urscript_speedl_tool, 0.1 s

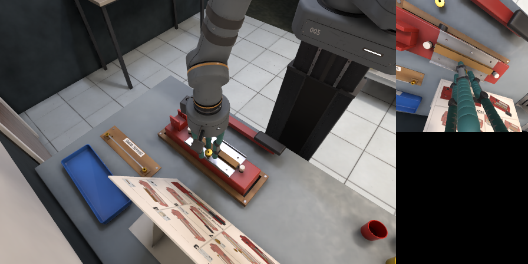R 13 578 357, 1 100 0, 90 -1 44, 30. Base. Camera 665, -2 80 59, 100 3 0

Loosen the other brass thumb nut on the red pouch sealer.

speedl(in_tool([-0.003, 0.009, 0.003, -0.05, -0.09, 2.32]), a=5)
rq_move(196)
set_base([0.000, 0.000, 0.00])
